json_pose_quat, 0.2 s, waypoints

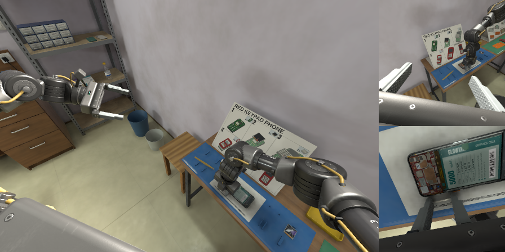R 489 -28 14, 0 0 -100, -50 -87 0, 34. L 497 415 424, 43 -82 -38, -90 -35 -26, 110. Camera 127 27 775, 68 23 -70, 32 -95 0
{"right": {"position": [0.489, -0.028, 0.014], "rotation": [0.002, 0.966, -0.257, -0.001], "gripper": 0.034}, "left": {"position": [0.497, 0.415, 0.424], "rotation": [0.220, 0.642, -0.526, 0.513], "gripper": 0.110}}

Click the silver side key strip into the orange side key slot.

{"right": {"position": [0.489, -0.029, 0.012], "gripper": 0.041}, "left": {"position": [0.498, 0.415, 0.424]}}
